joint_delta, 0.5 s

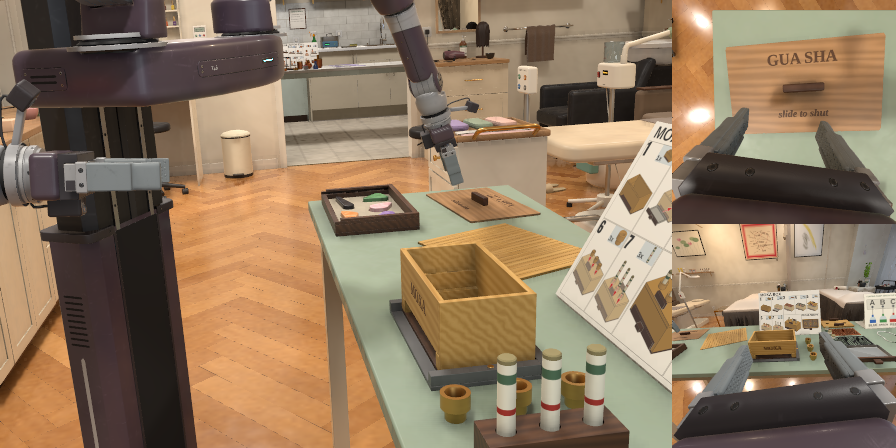R joints 102 70 12 115 -129 -75 159, 202 -337 279, 87 49 -7, 49 -86 13, 94. L joints 62 75 19 60 31 10 109, 327 643 79, 22 22 -95, 36 -92 -13, 94. Torso joints 880. Base. Camera 684 -996 430, -36 89 -27, 93 36 -5

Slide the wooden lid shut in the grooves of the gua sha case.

L467594444406589541596500 B500500500
